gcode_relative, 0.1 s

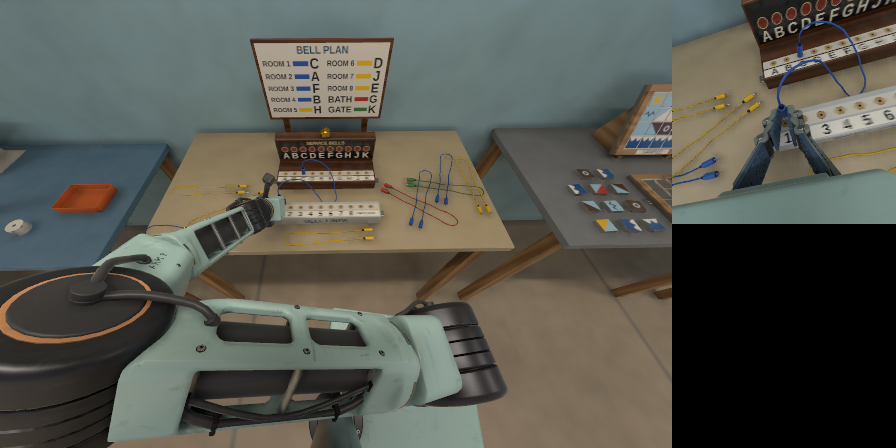R 440 395 98, 72 10 -68, 14 -99 1, 13. Base. Camera -10 144 687, 54 7 -84, 13 -99 0

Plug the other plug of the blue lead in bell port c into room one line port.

G91 G1 X-4.2 Y1.5 Z-3.0 A0.6 B-0.4 C0.0 S0.0
